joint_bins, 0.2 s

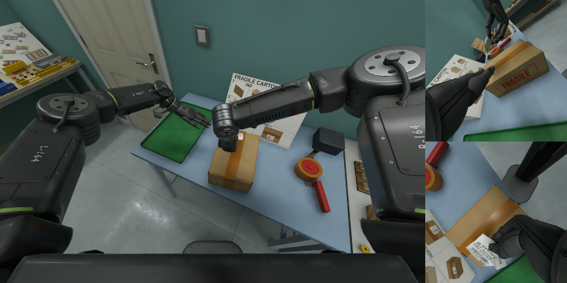R joints 104 20 -119 111 76 -73 -73, 496 -84 1078, 79 -26 -55, -56 6 -83, 0, tips 13 35 104, 17 43 105, 4 42 105, -10 39 102, -23 40 92. L joints 87 23 -114 52 -32 60 93, 598 100 1029, -3 -6 -100, 8 100 -6, 25, tips 47 -88 62, 23 -121 81, 3 -129 85, -15 -120 85, -34 -103 72. Torso joints 868. Base. Head 0 52. Camera 131 1 1531, 61 0 -79, 0 -100 0

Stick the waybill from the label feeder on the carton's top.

136 122 120 127 135 136 129 0 128 128 128 128 128 128 128 128 128 128 128 128 128 128 128 129 128 128 128 128 128 129 78 128 128 128 128 128 128 128 128 128 128 128 128 128 128 128 127 128 128 128 128 128
